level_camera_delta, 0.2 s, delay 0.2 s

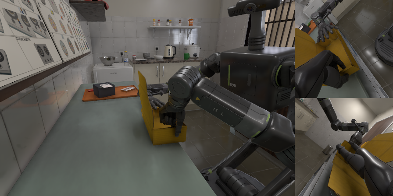R 47 362 738, 15 78 -60, 26 -62 -74, 49, tips 69 88 87, 34 146 93, 6 157 97, -23 147 95, -50 127 78. L 98 307 507, 3 99 -11, 20 -11 -97, 2, tips 15 -36 122, 16 -62 124, 7 -44 69, -10 -41 62, -21 -40 56. Base. Camera 1169, 0 33 95, 100 1 0

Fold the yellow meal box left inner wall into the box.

R500505500502500499499t500500500i501497503m500500500r500501498l499500498 L500497499514500503498t501489497i501514496m500500499r499500499l500500499 B500500500
